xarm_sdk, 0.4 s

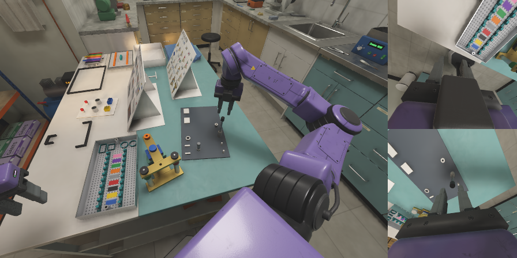R 392 -451 178, 0 0 -100, -82 -57 0, 28. L 454 187 201, 0 0 -100, -16 -99 0, 42. Base. Head -40 49. Camera 110 -50 600, 51 -42 -75, -64 -77 0
right.set_servo_cartesian([392.3, -450.6, 178.1, -179.8, 0.2, -55.4])
right.set_gripper_position(256)
left.set_servo_cartesian([453.6, 186.5, 201.0, -180.0, 0.1, -9.0])
left.set_gripper_position(377)
base.move(0.0, 0.0, 0.0)
head.move(-40.0, 48.7)

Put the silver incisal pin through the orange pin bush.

right.set_servo_cartesian([393.1, -451.1, 153.1, -180.3, 0.0, -55.9])
left.set_servo_cartesian([453.6, 186.6, 201.0, -180.0, 0.1, -9.0])
base.move(0.0, 0.1, 0.0)
head.move(-39.9, 48.7)
